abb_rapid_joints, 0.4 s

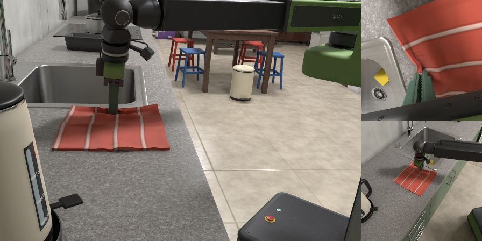R joints -69 373 -12 -93 24, 414 803 931, 18 -12 -98, -68 70 -22, 4. Torso joints 681. Camera -272 1434 1261, 55 -75 -36, -79 -61 6
MoveAbsJ [-69.2,372.9,-12.4,-92.9,24.1], vmax, fine, tool0;
g_MoveTo 3.9;
Set_torso [680.8];

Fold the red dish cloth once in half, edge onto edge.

MoveAbsJ [-74.9,373.2,-26.0,-91.8,29.7], vmax, fine, tool0;
g_MoveTo 0.0;
